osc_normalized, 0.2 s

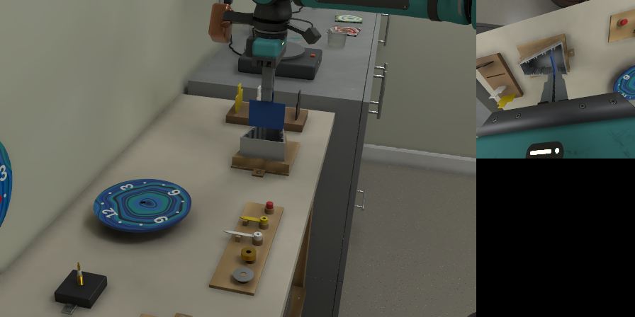R 585 71 158, 0 0 -100, -55 83 0, 2. Camera -171 854 568, 65 -61 -46, -67 -74 3

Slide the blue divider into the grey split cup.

[-0.004, -0.001, -0.040, 0.000, 0.000, 0.000, 1.00]
